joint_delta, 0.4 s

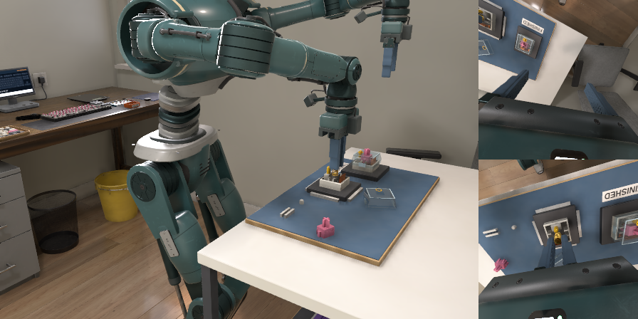R joints 90 30 -103 103 -93 77 -96, 433 -92 83, 0 0 -100, 20 98 0, 14. L joints 105 38 -93 89 -78 97 -129, 500 186 260, 0 0 -100, 0 100 0, 110. Torso joints 446. Base. Camera 614 -1016 423, -39 85 -34, 91 41 -1

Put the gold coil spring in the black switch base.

R496499498499496497501496 B500500500
